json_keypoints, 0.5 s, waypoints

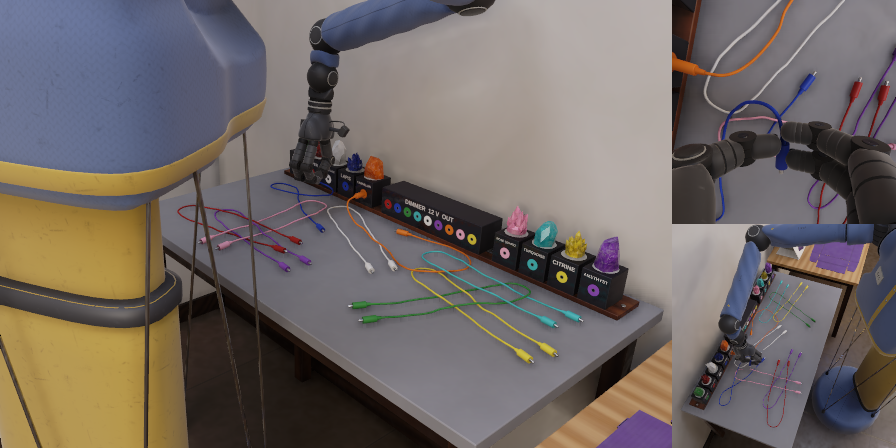R 707 -52 101, -16 3 -99, -96 23 16, 1, tips 0 -14 158, 15 6 160, -15 13 160. Base. Camera -837 -649 723, 86 30 -41, 34 -94 2
{"arm": {"points": [726.1, -55.4, 219.7, 717.7, -54.6, 99.5, 697.2, -49.8, 102.9], "thumb": [0.0, -14.5, 158.3], "index": [15.2, 5.9, 159.8], "middle": [-15.2, 12.8, 159.6]}, "base": [0.0, 0.0, 0.000]}

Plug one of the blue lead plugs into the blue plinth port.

{"arm": {"points": [753.4, -75.0, 215.3, 745.8, -67.0, 95.4, 735.2, -50.4, 98.9], "thumb": [0.0, 7.5, 142.8], "index": [15.2, -12.0, 147.5], "middle": [-15.2, -6.1, 148.3]}, "base": [0.0, 0.1, 0.000]}
